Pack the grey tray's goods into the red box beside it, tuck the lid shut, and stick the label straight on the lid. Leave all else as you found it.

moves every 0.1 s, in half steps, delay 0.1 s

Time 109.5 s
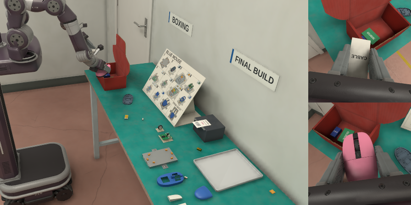C531 R442682641532564569591500458061e394582595 L412682708573564476469500405039e352579708

L517502480500508500500
L535508460500518500500
L553514443502526501500
L565518430502534501500
L569518425502536501500
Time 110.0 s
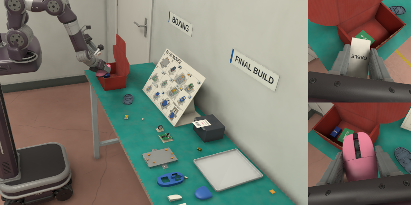C531 R442682641532564569591500458061e394582595 L419684701569565468458500409039e358582706

L569516423502536501500
L569516423502538501500
L569518425500538500500
L568518427500536500500
L566516428502534501500
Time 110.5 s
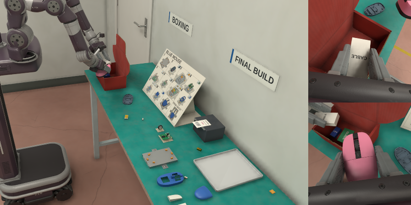C531 R442682641532564569591500458061e394582595 L439690680553566447429500430039e374592699

L553512441502528501500
L538508457500520500500
L519502479499510498500
hold
L498496499
